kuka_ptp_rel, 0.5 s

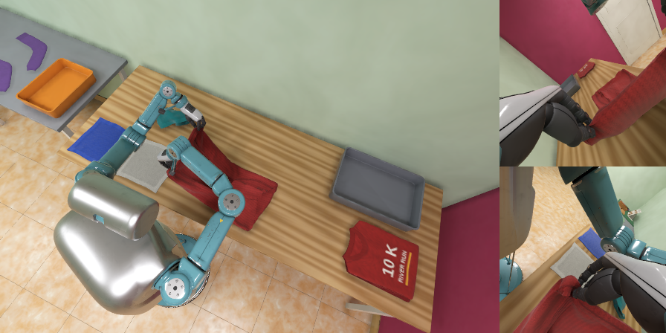R joints 103 -7 -83 86 103 -70 -15, 333 164 280, 6 -16 -99, -30 94 -17, 0, tips 16 42 124, 21 59 124, 2 52 126. L joints 63 31 -14 78 80 -100 -46, 557 239 282, 5 -17 -98, -31 93 -18, 1, tips 16 -31 124, 21 -47 125, 3 -46 125. Torso joints 321. Base. Camera 159 -353 1296, 37 25 -90, 68 -73 8

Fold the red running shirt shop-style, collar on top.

R: PTP_REL {A1 -5.96, A2 -0.86, A3 4.15, A4 -2.47, A5 -4.25, A6 -4.58, A7 -1.55}
L: PTP_REL {A1 -0.29, A2 -0.78, A3 -0.85, A4 -3.25, A5 -0.81, A6 0.91, A7 -2.23}
L: GRIP(0.0)
SET_torso({t1 45.0})
